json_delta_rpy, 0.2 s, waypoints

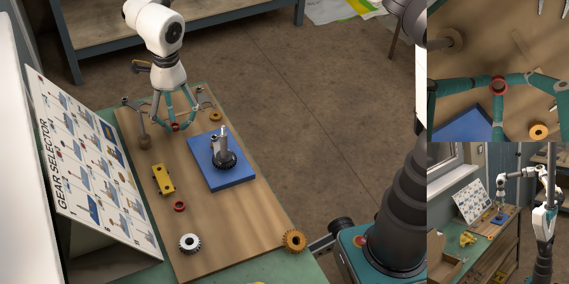R 602 -228 38, 0 0 -100, -83 -56 0, 21, tips 0 -16 199, 15 9 199, -15 9 199. Base. Camera 675 654 911, -13 -67 -73, -97 23 -4

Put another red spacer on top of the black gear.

{"arm": {"position": {"x": -12.4, "y": 20.7, "z": 39.9}, "grip": 0.03, "thumb": {"thumb_x": 0.0, "thumb_y": 9.4, "thumb_z": -3.0}, "index": {"index_x": -12.3, "index_y": -8.4, "index_z": -4.9}, "middle": {"middle_x": 11.8, "middle_y": -7.4, "middle_z": -4.3}}, "base": {"forward": 0.1, "left": 0.1, "turn_left": 0.0}}
